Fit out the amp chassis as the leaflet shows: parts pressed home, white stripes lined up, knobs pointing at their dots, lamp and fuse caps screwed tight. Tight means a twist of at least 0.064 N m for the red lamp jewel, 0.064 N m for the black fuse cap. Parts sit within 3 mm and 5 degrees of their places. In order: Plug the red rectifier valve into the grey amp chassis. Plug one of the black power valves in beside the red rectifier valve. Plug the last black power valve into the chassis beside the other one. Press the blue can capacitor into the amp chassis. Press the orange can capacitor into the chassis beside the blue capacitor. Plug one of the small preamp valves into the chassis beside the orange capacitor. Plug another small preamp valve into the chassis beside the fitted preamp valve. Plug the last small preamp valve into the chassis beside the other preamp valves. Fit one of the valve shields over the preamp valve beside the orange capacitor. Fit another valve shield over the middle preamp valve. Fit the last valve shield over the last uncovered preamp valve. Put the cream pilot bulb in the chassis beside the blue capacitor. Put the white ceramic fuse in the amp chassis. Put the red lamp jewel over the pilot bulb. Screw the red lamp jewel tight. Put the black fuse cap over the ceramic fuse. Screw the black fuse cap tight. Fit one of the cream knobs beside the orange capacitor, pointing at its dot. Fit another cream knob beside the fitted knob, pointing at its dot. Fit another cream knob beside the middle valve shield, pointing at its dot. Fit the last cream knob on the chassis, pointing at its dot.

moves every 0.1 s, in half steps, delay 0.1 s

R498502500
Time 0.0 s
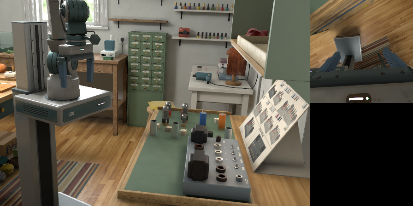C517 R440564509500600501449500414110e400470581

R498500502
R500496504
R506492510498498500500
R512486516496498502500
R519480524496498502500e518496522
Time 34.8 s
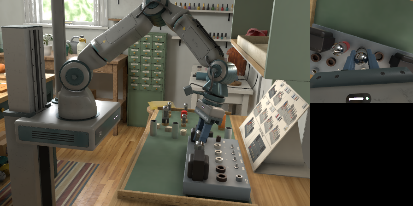C517 R540603483475596493477501597027e506501544

R500496502
hold
hold
R500496502502500500511
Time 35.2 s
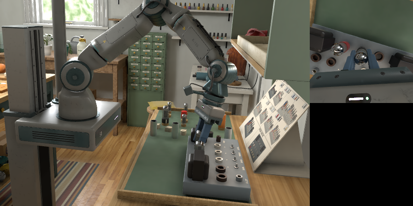C517 R540602483475597493477501597027e505501544

hold
hold
hold
hold
hold
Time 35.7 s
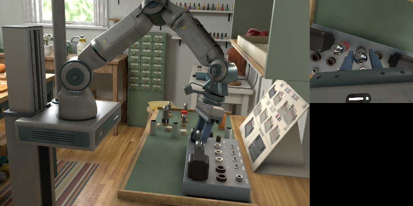C517 R540602483475597494477500597038e505501544

R500468500
R500436500500492500500
R500414500500456500500
R502414502498418500500
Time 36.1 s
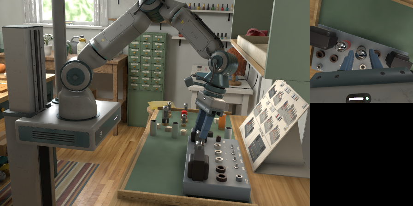C517 R540591483476597491465500594038e500495545

R508416514498398500500
R511424530500394500500
R515446550500394500500
R520472568500394500508
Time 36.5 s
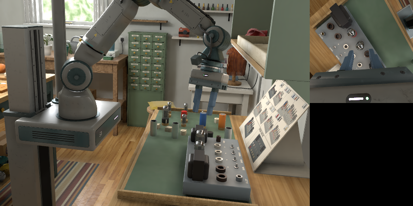C517 R543576488489597477411500546038e484482548

R516496582498394502500
R508508588498394500500
R496512588500394500500
R488512588500394500500
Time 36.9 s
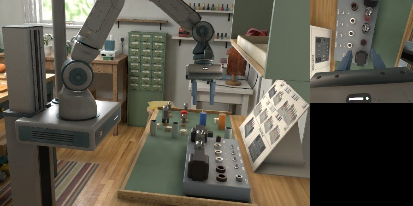C517 R544577506507597475404500471046e470474548

R484512588500394500500
R482514588500394500500
R478512587500394500500
R474512589500394500500
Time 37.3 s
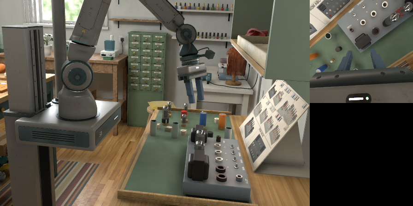C517 R541580524523596487450500413046e458470545

R472512589500394500500
R470514589500394502500
R468514587500394502500
R466514589500394500500
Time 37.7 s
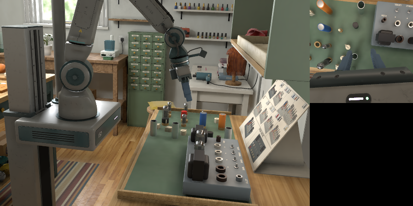C517 R535582542525597506523500403046e453468543

R466512589500392500500
R464514589500398500500
R460518597500430500500
R456522605500466500500
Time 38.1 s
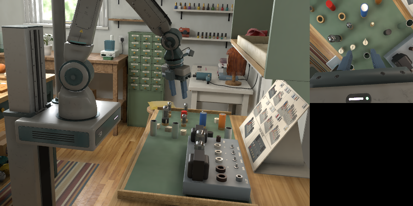C517 R528585561516597520578500438046e453469544

R454530611
R458540605502498502500
R470550579
R483552548
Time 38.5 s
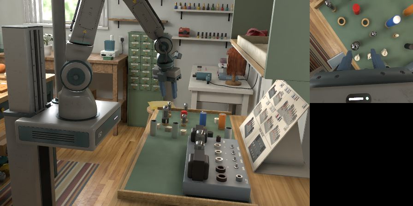C517 R519593582515597521581500442046e457470549

R492534520
R496512506
hold
R500500498
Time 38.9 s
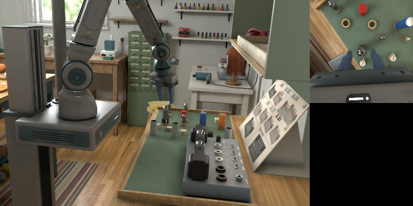C517 R518598585515597521581500442046e460471550

hold
R500504500
R500528500
R500554498
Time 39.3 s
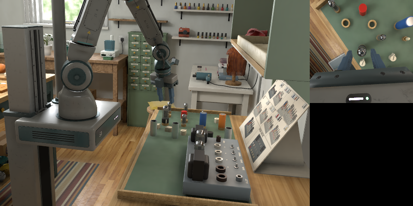C517 R518600584515597521581500442046e462472551

R502570498
R500564498
R500544500
R500522500
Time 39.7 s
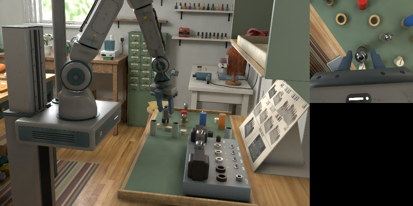C517 R518612584514597521581501442046e475477551

R500508500
hold
hold
R500500500500500498460
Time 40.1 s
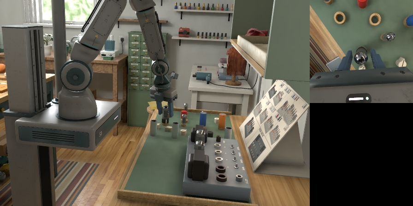C517 R518613584515597521581501442046e476478551

R500500500500500498460
R500500500500500500472
hold
hold
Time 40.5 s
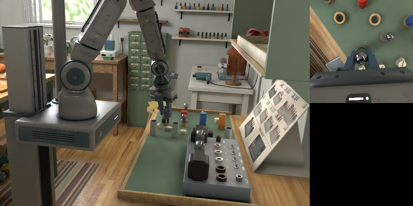C517 R518613584515597521581500442028e476478551

hold
R500468498500494500500
R502436492500486500500e436470493
R507410472500476500500
R513406452500466500500
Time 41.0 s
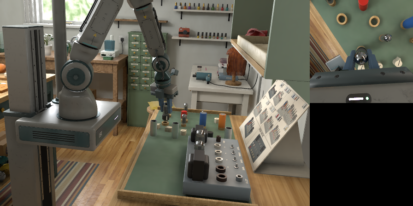C517 R519605583514597522585500447028e466473549

R522416425498462500500
R526434407498462500500
R530452395500462500500
R534466389500462500500
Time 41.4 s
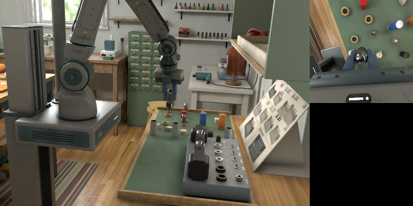C517 R523589567508597525596500471028e457470542

R535476385500462500500
R535482385498462500500
R533482385498464500500
R533484385498464500500
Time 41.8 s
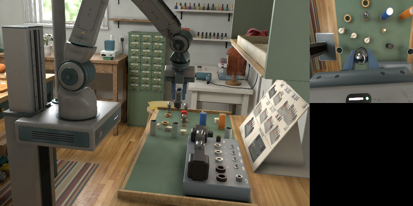C517 R530584544501597526600500498028e462472535

R533484383498462500500
R535488383500462500500
R535498385500462500500
R533512387500462500500
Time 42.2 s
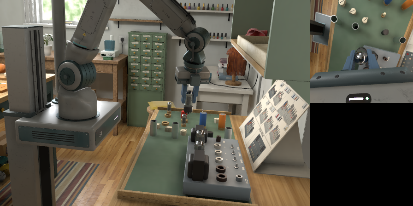C517 R537581520494596525597500525028e471477525

R530538395498462500500
R524562411498464500500
R517574446498472500500e551544465
R507568476500480498500e540534481
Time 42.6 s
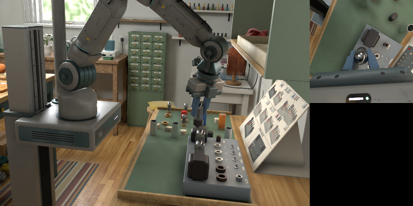C517 R542590500487596523587500549028e483486514

R502542496e520518494
R500516500498496500500e506506498
hold
R500498500500500500500
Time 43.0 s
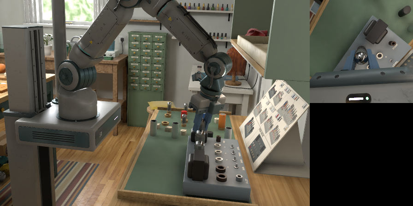C517 R543597498485597521583501555028e485489513

hold
R500500500
R500508502
R500516502
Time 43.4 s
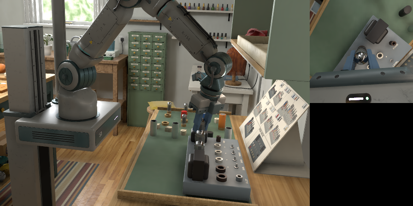C517 R543597498486597522584500555028e486489513

R500520500
R500520500
R500520500
R500524502
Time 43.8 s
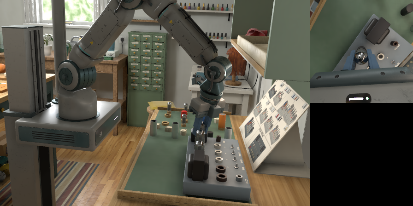C517 R543601498486597521584500555028e487490512

R500530502
R500534502
hold
hold
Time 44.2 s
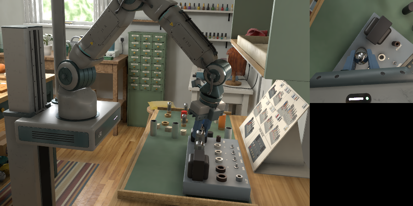C517 R543603498486596522584500555028e488491511

R500516502
R500508502
R500500502
R500496502
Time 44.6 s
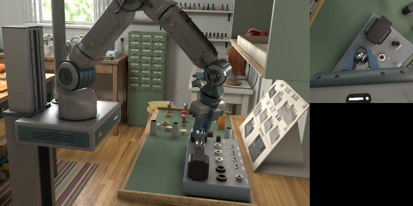C517 R543603498485596522584500555028e487491511

hold
hold
R500496502500500500510
hold
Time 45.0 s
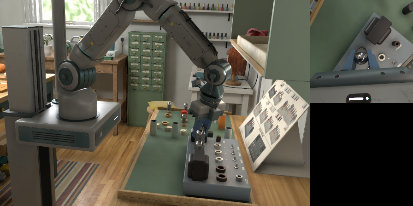C517 R543603498485597521584500555031e487491512

hold
hold
hold
hold
R500470500
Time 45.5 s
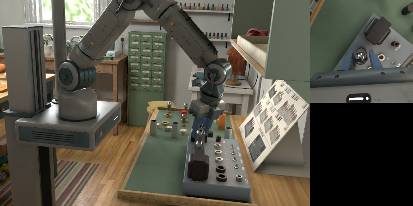C517 R543602498485597521584500555038e487490512

R498438500500502500500
R498408504500522498500
R496396514498542498500
R489406536498554498500
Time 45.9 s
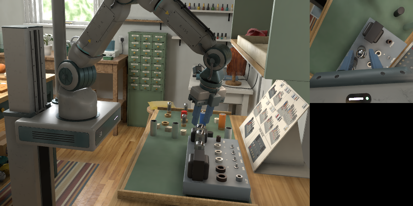C517 R543586499490597523591500542038e479483516

R479432564498558500506
R482478590498560500500
R494516604498560500500
R508536610498558500500
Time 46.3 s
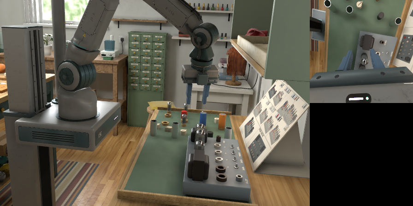C517 R540579516500597523600500501044e469475527

R520538610498558500500
R526538607498560500500
R530538607500560500500
R534538605500560502500e529510553
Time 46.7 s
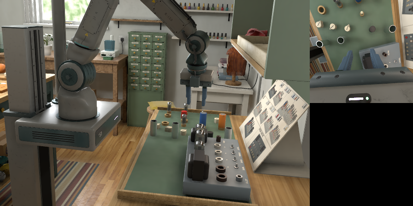C517 R545587538509598519592500460044e471475535

R536538605498560502500
R536538605498560502500
R536538605498560500500
R536538603500558500500
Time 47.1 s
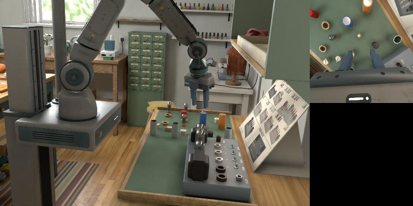C517 R553595560514598512567500426044e478479549

R534538601500556502500
R528534581500546502500
R519530558500534502500
R511518528500518500500
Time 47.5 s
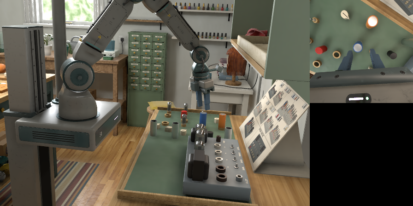C517 R559602577516599507539500408044e484485563

hold
hold
hold
R498522498
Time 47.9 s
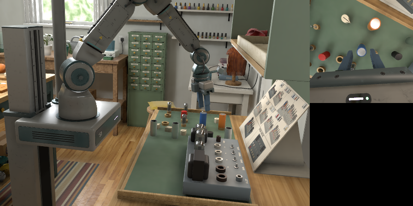C517 R559603578516598506537500407044e485486564

R498542498
R498554498
R500548500
R500534500
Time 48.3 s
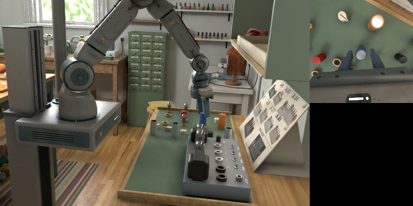C517 R559613578516599506537500407044e490490565

R500518500
R500508500
hold
hold
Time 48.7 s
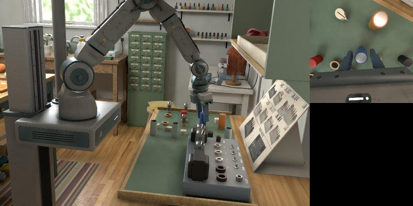C517 R559615578516598506537500407044e492491565

R500498500500500500460
R500498500500500500460
R500500500500500500465
hold
